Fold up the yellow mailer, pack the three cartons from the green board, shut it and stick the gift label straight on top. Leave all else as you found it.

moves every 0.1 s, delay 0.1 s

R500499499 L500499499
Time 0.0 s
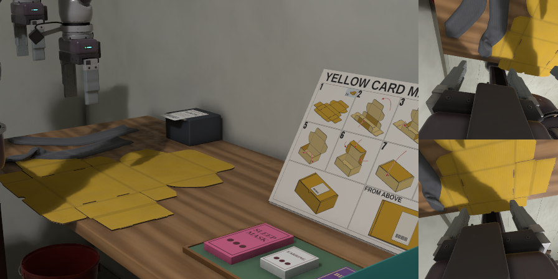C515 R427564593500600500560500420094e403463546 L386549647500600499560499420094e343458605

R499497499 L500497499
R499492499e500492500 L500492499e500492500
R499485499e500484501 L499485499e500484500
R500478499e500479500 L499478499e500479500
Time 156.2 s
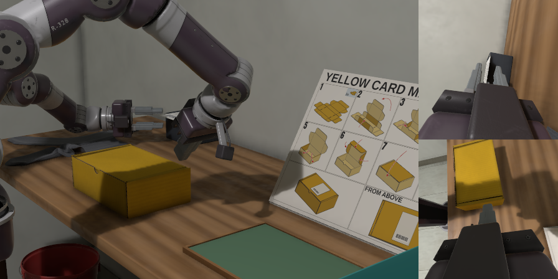C515 R481583551457571555579500561000e455502496 L465594678600500502500600500030e382561620

L507498505
L506498504501499500500
L504499503
hold
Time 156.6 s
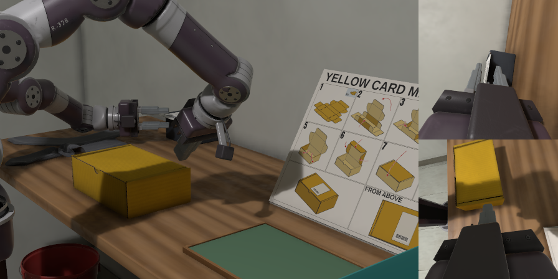C515 R481583551457571555579500561000e455502496 L468594681600500503500600500030e384567621

hold
L499499498500500500470
hold
hold
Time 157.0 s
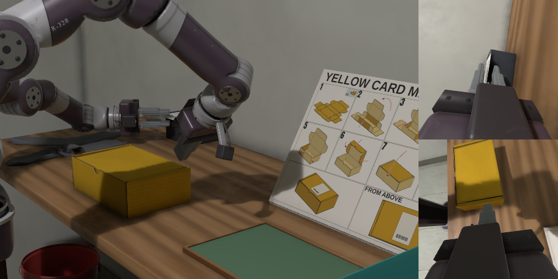C515 R481583551457571555579500561000e455502496 L468594681600500503500600501006e384567621

hold
hold
hold
L497496497
L495494496
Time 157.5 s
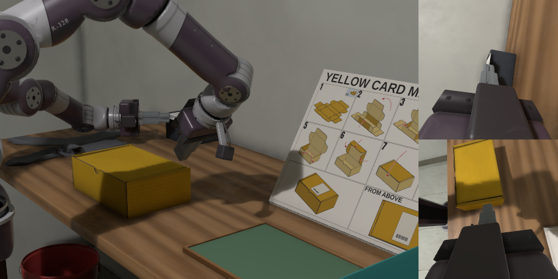C515 R481583551457571555579500561000e455502496 L468594681600500503500600500000e384567621

L493492495
L493489494500500500500
L486476487
L478463479
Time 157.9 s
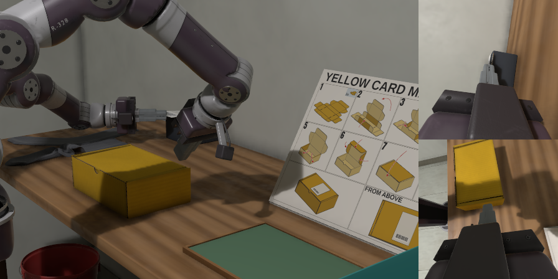C515 R481583551457571555579500561000e455502496 L466592679600500504500600500000e383561621

L477463468
L481473459
L488484451
L493493444
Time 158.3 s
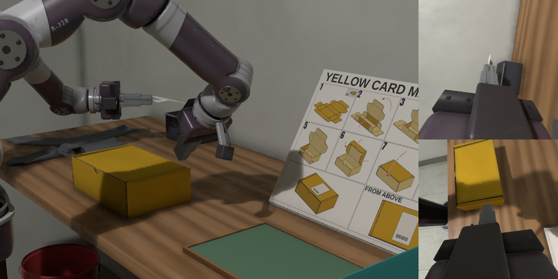C515 R481583551457571555579500561000e455502496 L457578667600500505500600500000e377538612

L495496441
L495497440
L494497440
L494497440
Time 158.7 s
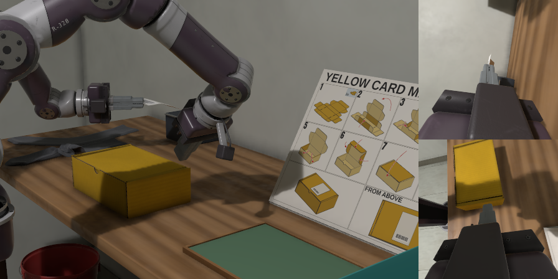C515 R481583551457571555579500561000e455503496 L454577642600501505499600500000e375525598

L494497440500501499500
L494498440
Re500501500 L494498440e501483476
L494498441
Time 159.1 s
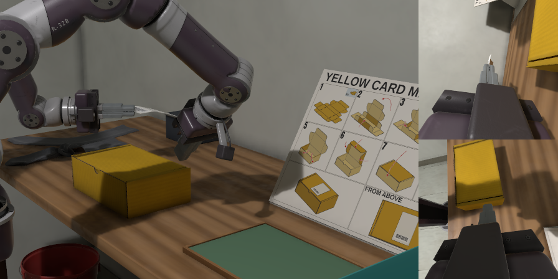C515 R481583551457571555579500561000e455503496 L452576617600500505500600500000e373518584

L494497441
L494497440
L494498441
R498499502 L494502441
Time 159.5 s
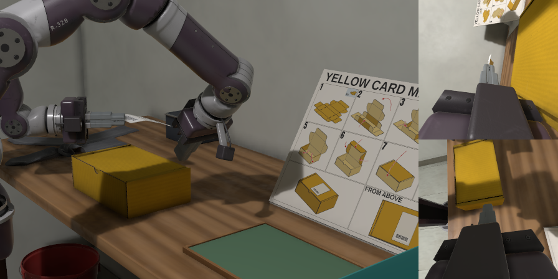C515 R481583551457571555579500561000e455503496 L450575592600500505500600501000e373511571

R493499512 L494513447
R487499524 L493524454
R483498529501500500500 L494525472
R482498530 L496521489
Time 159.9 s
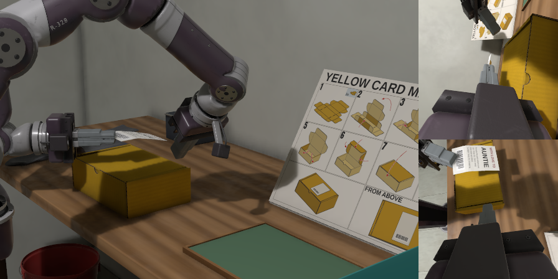C515 R479583556457571555579500561000e454503499 L447581569600501505499600501000e378513562

R483498530 L498518498
R484498528 L498516499
R490498517 L498510499
Le533504510
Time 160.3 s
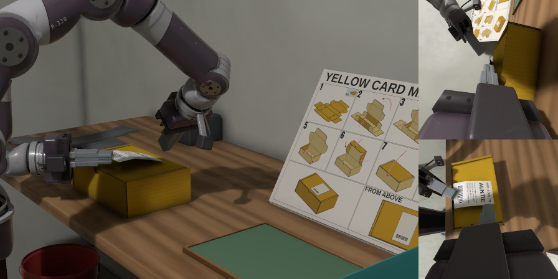C515 R472583569457571555579500561000e451503505 L447590567600500504500600501000e383521562

L499500499
Le532499509
hold
hold
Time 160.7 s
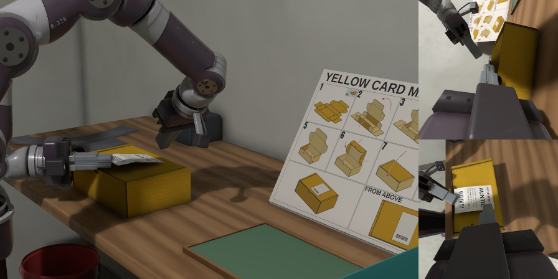C515 R471582570457571556579500561000e450503505 L446591566600500504500600501000e384522562

R491506510
R483513521
R479515525
R481514523
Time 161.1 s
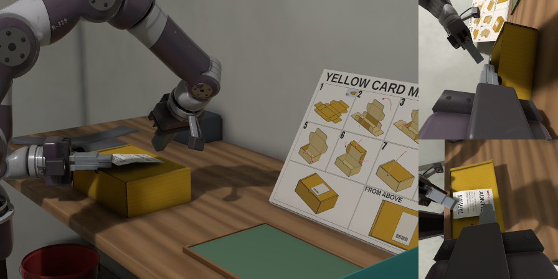C515 R467585575457571556579500561000e449504508 L446591566600500504500600501000e383522562

R488511514
R496508504
R499506499
R499505499 L499499499500500500517
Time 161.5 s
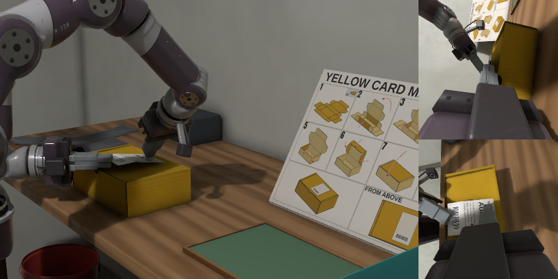C515 R462591581457571556579500561000e448507513 L446591567600500504500600501000e384522562

R499504499 L499496499
L499494499e501495500
Re501501502 L500498500e504498501
L499499501
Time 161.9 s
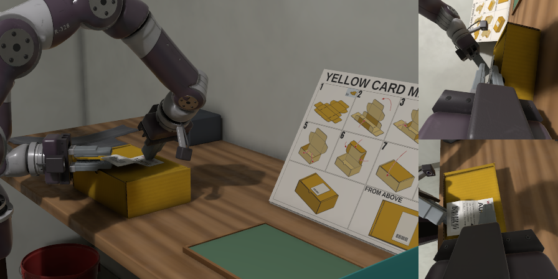C515 R462591581457571556579499561000e449507513 L446589566600500504500600501017e383521562

R499503500e500503501 L492499507500504500500e498500516
Re499504501 L485498513500508500500e495499531
Re499504500 L482498516499510500500e491499538
L481498516500510500500e487500537
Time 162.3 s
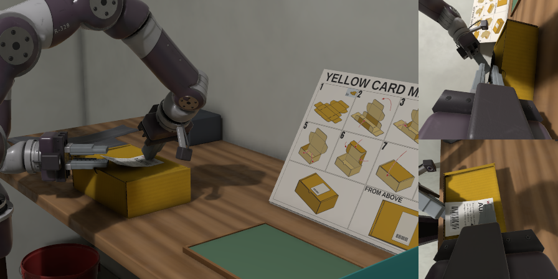C515 R462591581457570556579500561000e449508513 L443589569600501498499600501017e383520569

Re501502502 L481498516500510499500e485500537
L481497517500510499520
L479491521500509500500
L476486526500508501527
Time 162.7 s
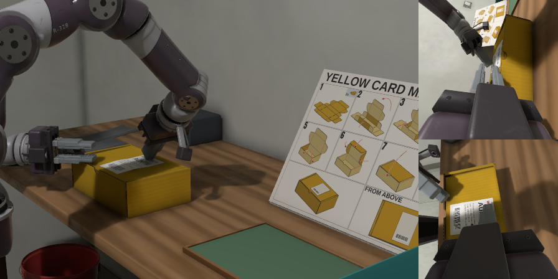C515 R462591581457571556579500561000e449508513 L435587576599499483501600500030e376520584

L476481530500507500500
L477481531500506501519
L480478531500504500500
L481476531500502500519
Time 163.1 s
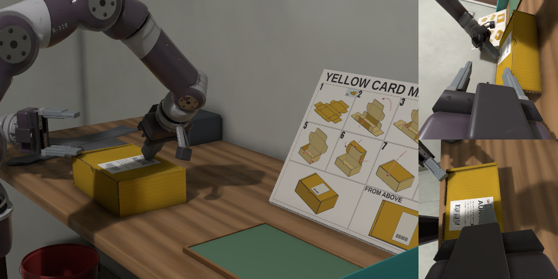C515 R462591581457571556579500561000e448508513 L425580588596500473500600500075e364513589

L482476531500502500500
L483478529500502500500
L490486518
hold
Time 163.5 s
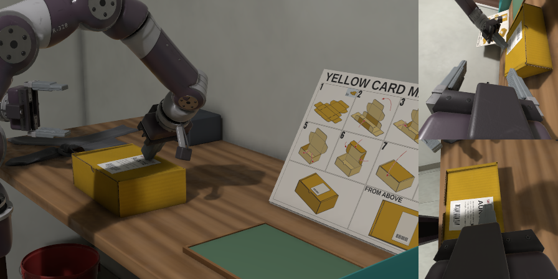C515 R462591581457571556579500561000e449508513 L416570601596501470500600500094e357508590

hold
hold
hold
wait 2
L501500501
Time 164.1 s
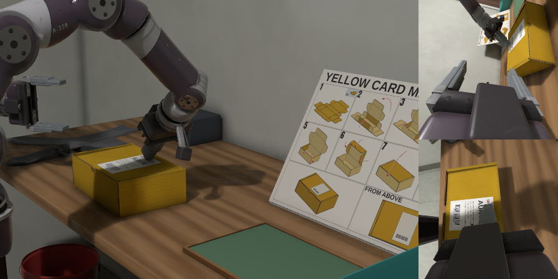C515 R462591581457571556579500561000e449508513 L415569602595500470500600500094e357507591

hold
hold
hold
R494494495
R487487490
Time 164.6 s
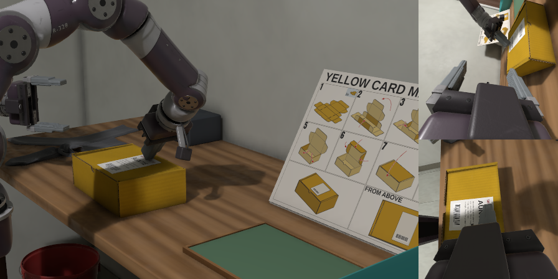C515 R462591581457571556579500561000e449508513 L416569603595500470500600500094e357508591

R482491486500500500500
R480502484
R487506489
R496506496
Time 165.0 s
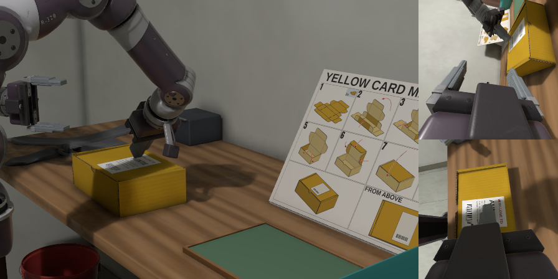C515 R455590576457571556579500561000e444503509 L416569603595500470500600500094e357508591

R500506499
R500505499
R499503499
R498501498
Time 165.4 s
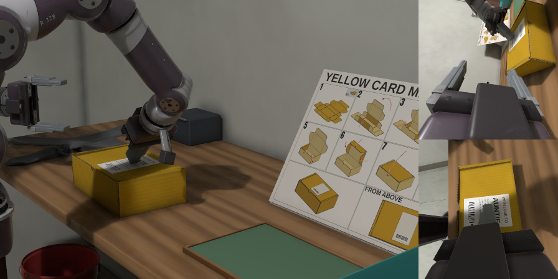C515 R455592575457571556579500561000e444503509 L416569603595500470500600500094e357508591

R493494494
R486487489
R482491485
R481502484
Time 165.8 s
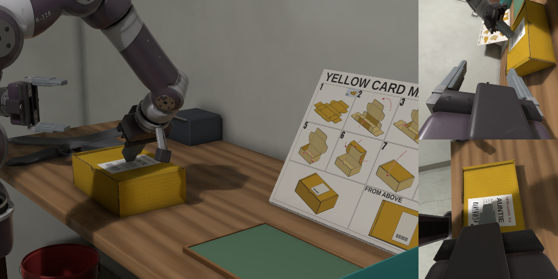C515 R452589573457571556579500561000e441501507 L416569603595500470500600500094e357508591

R488507490
R495506497
R499506499
R500505499
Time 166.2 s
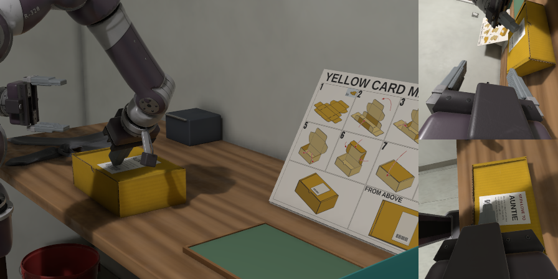C515 R446591569457571556579500561000e439499505 L416569603595500470500600500094e357508591

hold
R500502499
hold
hold
R500488499
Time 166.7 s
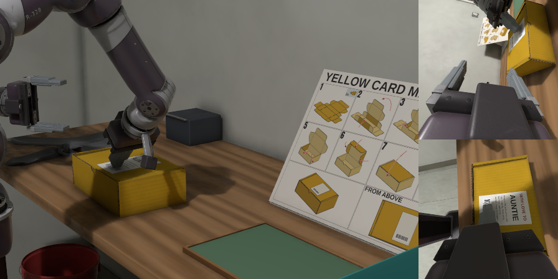C515 R446592569457570556579500561000e439500506 L416569603595500470500600500094e357508591

R502475497500500500524
R514471485
R528475473500500500537
R535477467
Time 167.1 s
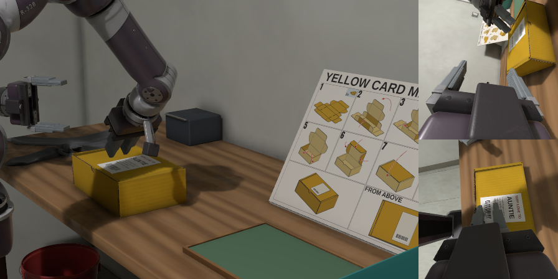C515 R449584567457570556579500561024e438496502 L416569603595500470500600500094e357508591

R536478467500500500524
R536478467
R535478467499499500523
R535478467
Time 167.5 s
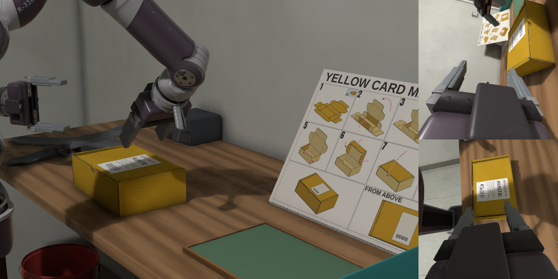C515 R464575553457570557579500561071e442493494 L416569603595500470500600500094e357508591

R533479469500500500500
R520487480
hold
R500499499
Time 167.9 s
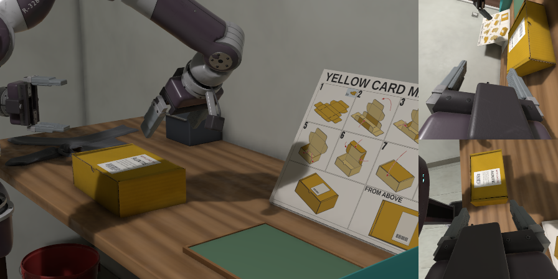C515 R477567541457570556579500561094e446493489 L416569603595500470500600500094e357508591

hold
L499499499
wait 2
R499498499
hold
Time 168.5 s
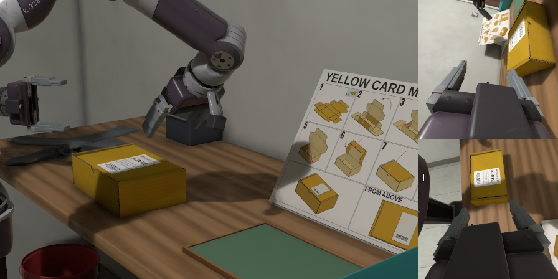C515 R477567541457570556579500561094e447493489 L416569603595500470500600500094e357508591

R499499499
hold
hold
hold
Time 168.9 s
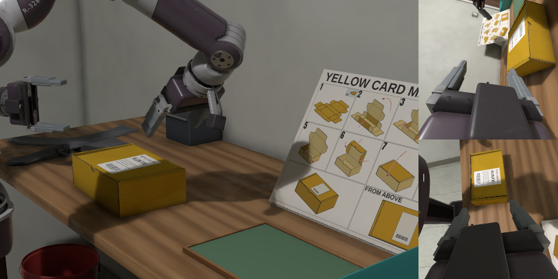C515 R477566541457570556579500561094e446493489 L416569603595500470500600500094e357508591

hold
hold
hold
hold
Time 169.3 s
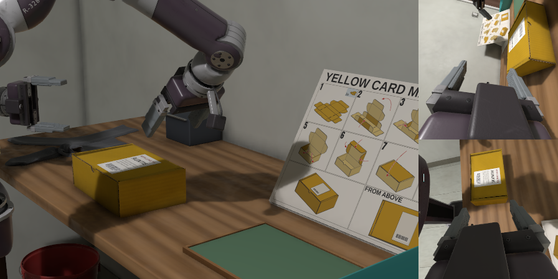C515 R477566541457570556579500561094e446493489 L416569603595500470500600500094e357508591

done
